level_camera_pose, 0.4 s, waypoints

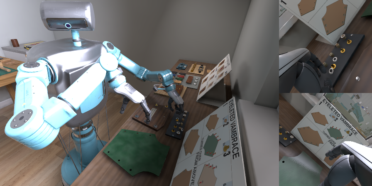R -15 366 473, 0 100 -1, 90 -1 -43, 96, tips 15 -12 123, 21 106 124, 4 106 125. L 215 532 716, 0 100 0, -71 0 70, 6, tips 18 -32 106, 18 -63 108, 7 -43 74. Base. Camera 569, 1 49 87, 100 -1 0
R496592368500600499590499457096t500500500i500500500m500500500 L554633429500600500429500570006t500500500i500500500m500500500 B500500500

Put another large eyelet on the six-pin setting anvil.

L557637420500600500420500561006i500501500
